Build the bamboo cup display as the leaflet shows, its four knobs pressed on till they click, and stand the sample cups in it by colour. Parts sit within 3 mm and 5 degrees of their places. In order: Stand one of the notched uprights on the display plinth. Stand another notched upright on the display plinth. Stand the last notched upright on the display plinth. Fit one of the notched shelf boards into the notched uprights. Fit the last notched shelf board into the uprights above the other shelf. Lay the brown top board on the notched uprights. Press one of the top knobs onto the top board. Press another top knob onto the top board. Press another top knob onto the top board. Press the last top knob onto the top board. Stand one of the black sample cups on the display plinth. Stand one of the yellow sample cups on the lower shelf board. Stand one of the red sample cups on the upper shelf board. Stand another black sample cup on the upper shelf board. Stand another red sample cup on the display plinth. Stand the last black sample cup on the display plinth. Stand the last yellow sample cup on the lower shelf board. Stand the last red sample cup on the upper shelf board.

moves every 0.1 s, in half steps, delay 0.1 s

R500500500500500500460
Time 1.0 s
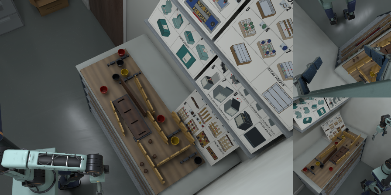C564 R466849311501600500487500599138e378770312

R501506515501506504460
R504516535506518511460
R507524553508526516460
R508528561511528517460
R507530572511528517460
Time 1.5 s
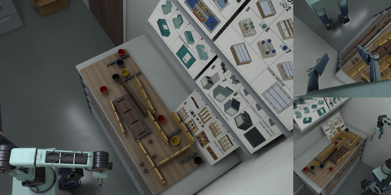C564 R468854322491599506504494600085e386770314

R508534580511528517460
R510538586510528516460
R512538589510528516468
R511538592510528516500
R513540593510526516500
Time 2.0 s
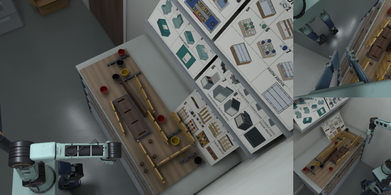C564 R470864346478596519532488594024e402772318

R512540591510526516500
R512540591509526514500
R511540592511526513500
R511540592511526513500
R512542591509526514500
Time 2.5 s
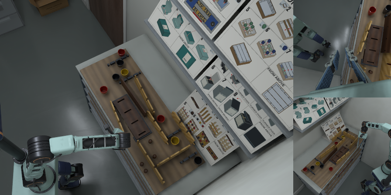C564 R473875371471590534556487582024e416777325

R512544591509526514500
R512544591511526513500
R512544589511526513500
R511546588511528513500
R511548588512528515500
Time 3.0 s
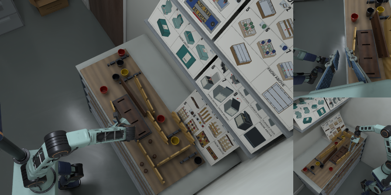C564 R476888397468582549576491565024e430784332

R511548581512528515500
R509548578510530516500
R506546568509528514500
R504544558509524512500
R505530537507516506500
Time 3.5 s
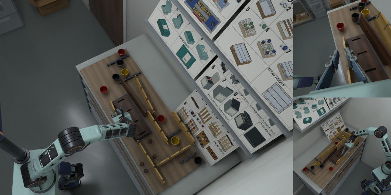C564 R478901417470572563590499543024e440794339

R505512513
R500500500502502499500
hold
R502500499
R499512503
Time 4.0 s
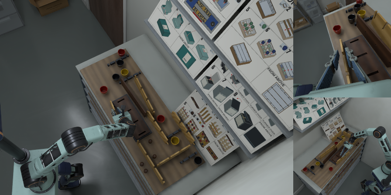C564 R478902418472571565591499540024e441795339

R494530507502502499500
R490546512
R490558514
R493556515
R495550515
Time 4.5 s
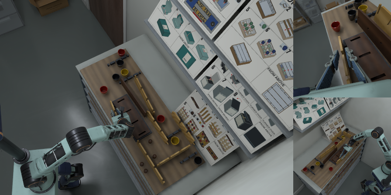C564 R476915421472570565592499540024e446801342

R496540512
R496530508
R499518503
hold
hold
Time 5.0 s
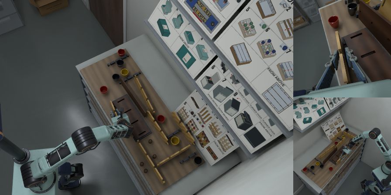C564 R476922423473570565592499540024e450805343

R500498500500500500476
hold
hold
hold
hold
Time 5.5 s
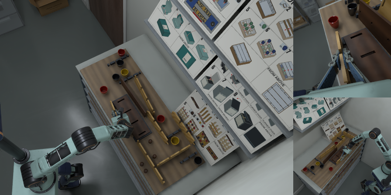C564 R476922423472570565592499540008e450805343

hold
hold
hold
R500474500
R500448500
R501438497499498496500
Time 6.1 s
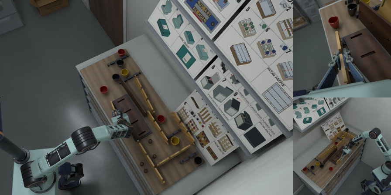C564 R476920423472570566592499540007e449804343

R503444497497494492500
R508458493494486483500
R513474489491480476500
R517482487492478473500
R518484485491478471500
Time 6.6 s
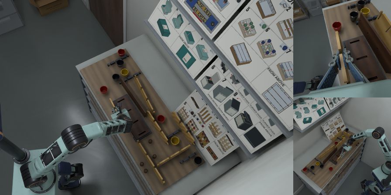C564 R477907422476576560587490548007e440795342

R519484482491478471500
R518486480490478472500
R522488479490478472500
R524488478491478471500
R524488478491478471500
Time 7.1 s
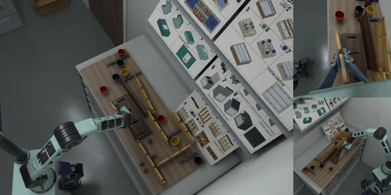C564 R483902416488587548567472569007e432789343

R525490476491478471500
R525492476490478472500
R527494475490478472500
R528494477491478471500
R529494474491478471500
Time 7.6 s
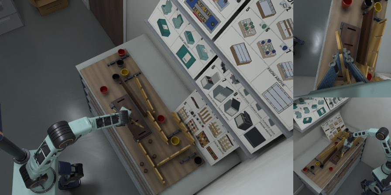C564 R491900410503592539541463583007e427786342

R529494474491478471500
R529496474491478471500
R527498475490478472500
R530498476490478472500
R530500476491478471500
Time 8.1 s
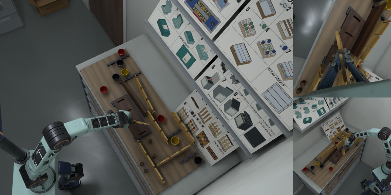C564 R499899403521592534512463592007e424783340

R528502477491478471500
R528502479491478471500
R528502479491478471500
R528504479491478471500
R527506481491478471500
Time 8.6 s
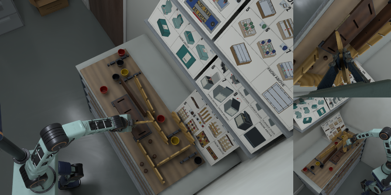C564 R507900397538586533483472594007e423782337

R526508484491478471500
R524508485490478474500
R523508487490478474500
R525510487491480471500
R526514490491478471500
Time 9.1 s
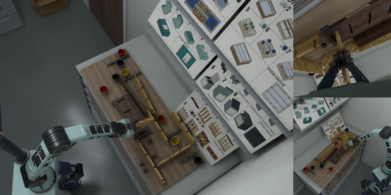C564 R513902393552578535459487590007e426783335

R523516492493480475500
R513510495496488484500
R504502499
hold
hold
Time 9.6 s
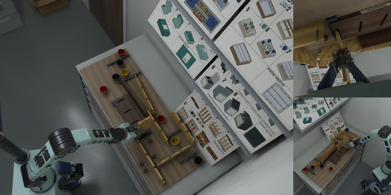C564 R518904391560570539446500584007e430785334

R500500500
R500504500
R500510500499500503500
R502512499
R502510499
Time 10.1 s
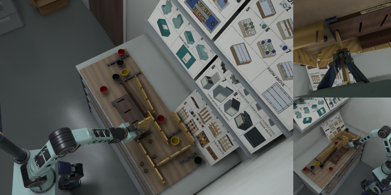C564 R518906391559571538446500584007e432786335

R500510500
R496508501
R495504504
R494502507
R496502508
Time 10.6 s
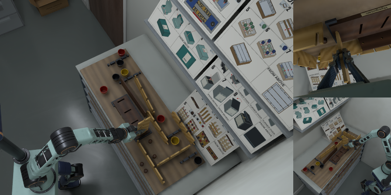C564 R517908392560571538446500584007e432787336

R496502508
R499504503
R502506499
R501510497
R501510497
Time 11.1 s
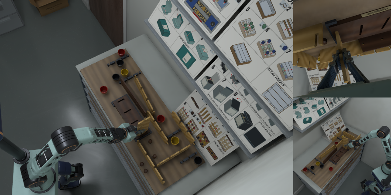C564 R517909392559571538446500584007e433788336

R501510497
R502508499
R500504500
hold
hold
R500500500500500500510
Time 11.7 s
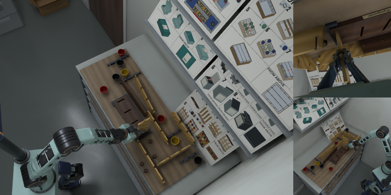C564 R518911392559571538446500584007e434789337

R500500500500500500505
hold
hold
R497498497500500500534
R483486487
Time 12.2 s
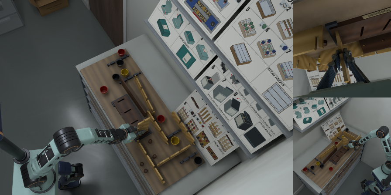C564 R517911392559571538446500584012e434788337

R469472479
R459464475
R456464474
R455464472
R455464472
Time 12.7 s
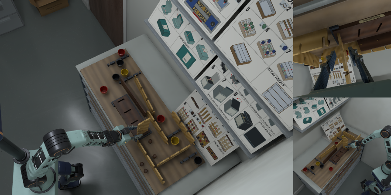C564 R508903385560571538446500584046e422780330

R453464477
R450466491
R448478526
R447492560
R456506582
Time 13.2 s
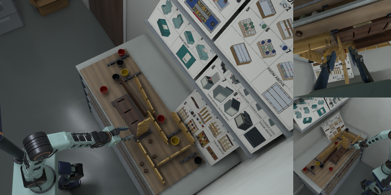C564 R494894386560571538446500584046e408775330

R465508583
R470508569
R476504549
R486502525
hold
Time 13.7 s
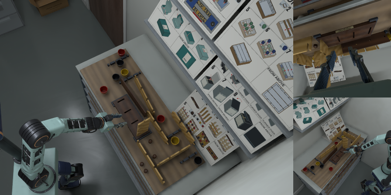C564 R485896403560571538446500584046e405776340

hold
hold
B501499501
B507496507
B517491519
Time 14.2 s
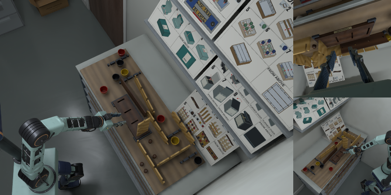C564 R485896404560571538446500584046e406776340

B528485531
B538480542
R502500499 B546476551
B552474557
B555472561
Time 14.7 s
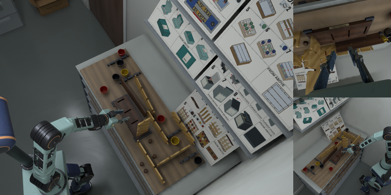C564 R491896412553571546434500575046e424776337

B556472562
B554473559
B551474556
B544478548
B535482539
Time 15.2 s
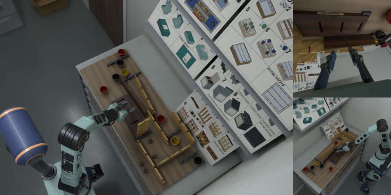C564 R498896426541571557419500559046e449776338

B524487528
B514492517
hold
hold
hold
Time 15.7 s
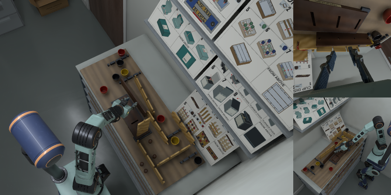C564 R500896431537571560415500552046e455776339

hold
hold
hold
R509490495491488499472
R518480491483478500500
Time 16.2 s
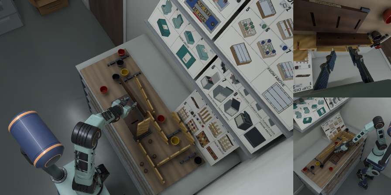C564 R500895431535572559413502549045e455776338

R525478487479474501500
R528484483478472499500
R534488481478472499500
R537490480478472499500
R539494479478472499500
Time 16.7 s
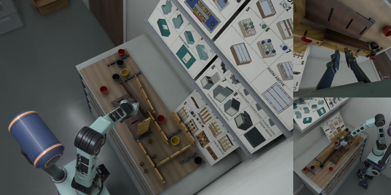C564 R508891426521584551403509524018e461775333

R540498477478472499500
R542500476478472499500
R543502478478474499500
R543506478478474499500
R545510477478472499500
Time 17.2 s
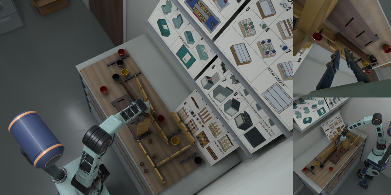C564 R520891420510593536401512496018e469777336

R544512475478472499500
R542514476478474499500
R540518477477474500500
R539520479478474499500
R536522482478472499500
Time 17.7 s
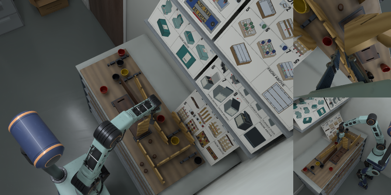C564 R532896413502598517406508467018e478784344

R532524482478472499500
R529530485480474499500
R523530487482478498500
R512518493489488498500
hold
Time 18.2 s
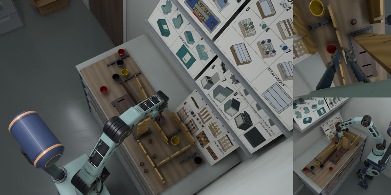C564 R538903410501600500415501447018e485791351

hold
hold
R497516503500498500500
R495530504
R495534504
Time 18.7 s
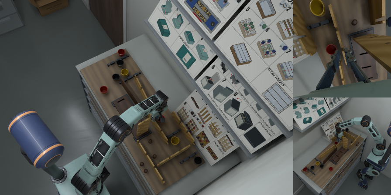C564 R538906410501600500415501447018e486792353

R497530503
R499528503
R500528500
R500528500
R500528500
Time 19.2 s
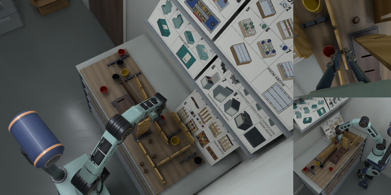C564 R537914411501600500415501447018e488795355

R500530500
R501526497
R500514500
R500504500
Re495500504
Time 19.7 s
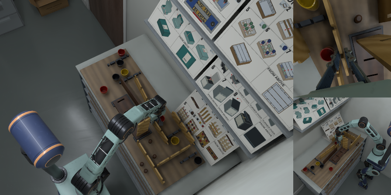C564 R537919410501600500415501447018e489797357

R500500500500500500482
hold
hold
hold
hold
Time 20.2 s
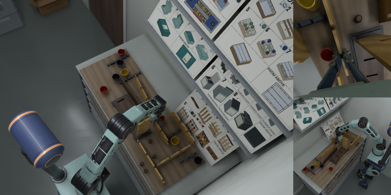C564 R537919410501600500415501447008e488797357

hold
hold
hold
R500474500
R500448500
R500434500
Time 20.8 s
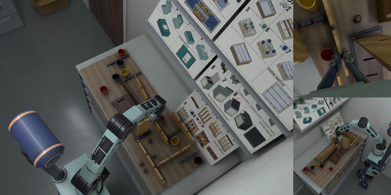C564 R537915411501600501415501447007e487795355

R500434500
R500430500
R500428500500498500500
R497426499499494492500
R495424498496490484500
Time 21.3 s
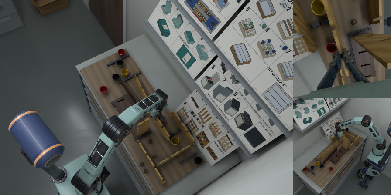C564 R537896411502600501416502446007e481788349

R489422498494484479500
R489426498492480473500
R487432499491480471500
R484438497493480470500
R482446496493480470500
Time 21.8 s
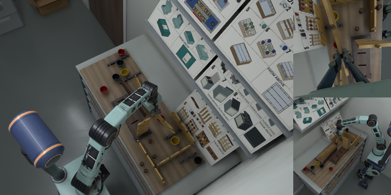C564 R534878410523597498427516434007e470781343

R480450497493480470500
R478456498493480470500
R478464498491480471500
R477470496491480471500
R475476496493480470500
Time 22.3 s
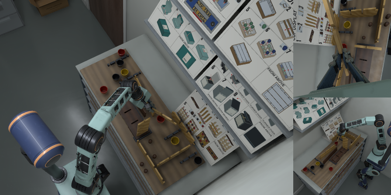C564 R528864409552585500450530418007e457774332

R476482498493480470500
R476488498491480471500
R473496497491480471500
R473500497494480472500
R474506499494478472500
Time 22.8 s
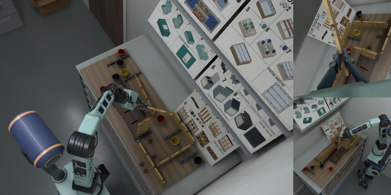C564 R521861408573568507477534409007e451772327

R474512499493478470500
R474518499493480470500
R475522501493480470500
R477528500491480471500
R477534500492480473500
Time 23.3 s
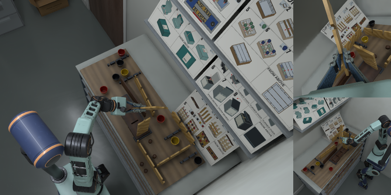C564 R514865408585548518503532405007e449773329

R477540500494480472500e484518559
R477546502493480470500e479528576
R478552504493480470500
R482558502493478470500
R484562502494478472500
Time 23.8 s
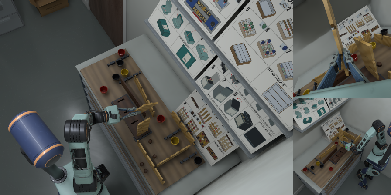C564 R508877408591526533528521406007e445779347

R484570502494478472500
R487576505494480472500
R489578506492482473500
R493572505494486479500
R494560502497490486500
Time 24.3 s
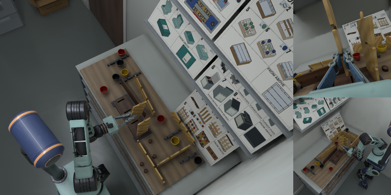C564 R504898409586502551551503414007e437812383

R496534501498494494500
R500510500
hold
hold
hold
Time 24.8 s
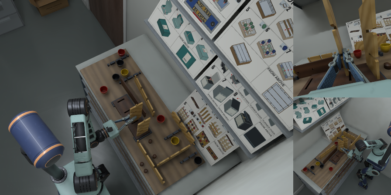C564 R503905409584499554554500416007e436819386

R500504496
R500508496
R500510496
R500510496
R500510494498500501500
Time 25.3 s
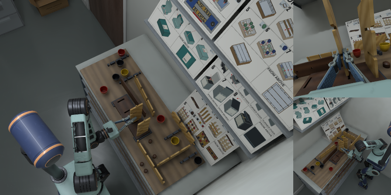C564 R503907408584499554554500416007e436821388

R498510494
R499508496499498503500
R499510498
R501510497500500500500
R499506503
